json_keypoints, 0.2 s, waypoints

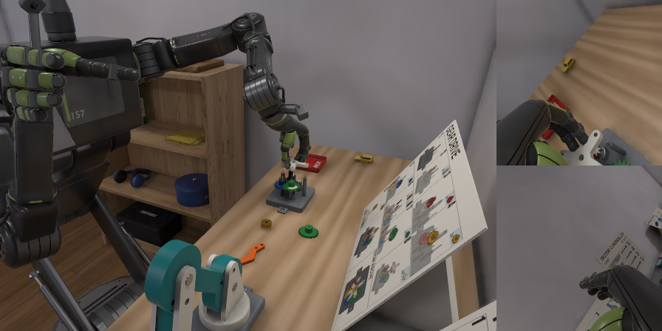R 538 -248 428, 95 32 -2, 32 -92 23, 96, tips 15 -12 123, 21 106 124, 4 106 125, -13 107 122, -28 104 102. L 510 277 117, 0 1 -100, -22 -98 -1, 30, tips 15 -24 124, 24 -69 125, 6 -69 125, -10 -42 56, -22 -41 51. Base. Camera 878 -458 491, -52 74 -43, 82 57 -1
{"right": {"points": [424.3, -286.0, 430.8, 519.7, -194.3, 414.6, 556.3, -301.0, 441.5], "thumb": [15.0, -12.0, 123.1], "index": [21.1, 105.7, 124.2], "middle": [3.9, 106.2, 125.3], "ring": [-12.5, 106.7, 121.6], "little": [-28.1, 104.4, 102.2]}, "left": {"points": [509.8, 276.3, 236.8, 504.8, 252.9, 116.6, 515.6, 301.3, 117.0], "thumb": [15.4, -24.0, 124.0], "index": [23.9, -68.5, 125.1], "middle": [6.1, -68.7, 125.0], "ring": [-10.1, -42.1, 56.1], "little": [-21.8, -41.4, 51.3]}, "base": [0.0, 0.0, 0.000]}

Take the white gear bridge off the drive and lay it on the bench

{"right": {"points": [424.3, -285.7, 430.8, 519.7, -194.0, 414.7, 556.3, -300.8, 441.6]}, "left": {"points": [510.2, 265.7, 242.5, 506.9, 249.4, 122.4, 514.4, 283.4, 122.7], "thumb": [16.7, -32.2, 122.3], "index": [23.5, -63.6, 124.2], "middle": [6.4, -63.8, 123.1], "ring": [-10.5, -41.7, 56.2], "little": [-21.5, -41.5, 51.1]}}
